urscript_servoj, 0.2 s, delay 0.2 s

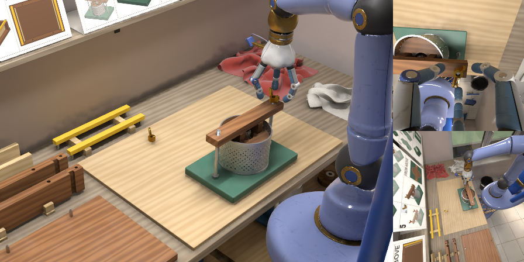R joints -4 1 -27 112 1 68 97, 387 -138 204, 0 0 -100, -51 -86 0, 59, tips 0 -37 146, 32 18 147, -33 19 146. Torso joints 430. Base. Camera -342 1075 1020, 52 -64 -56, -76 -65 3
servoj([-0.0620, 0.0216, -0.4706, 1.9482, 0.0146, 1.1782, 1.6880])
rq_move(150)
set_thumb([0.000, -0.037, 0.146])
set_index([0.032, 0.018, 0.147])
set_middle([-0.033, 0.019, 0.146])
set_torso([0.430])
set_base([0.000, 0.000, 0.0000])

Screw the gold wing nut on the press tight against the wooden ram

servoj([-0.0163, 0.0700, -0.5042, 1.9003, 0.0400, 1.1850, 1.6001])
rq_move(147)
set_thumb([0.000, -0.038, 0.147])
set_index([0.033, 0.019, 0.147])
set_middle([-0.034, 0.020, 0.146])
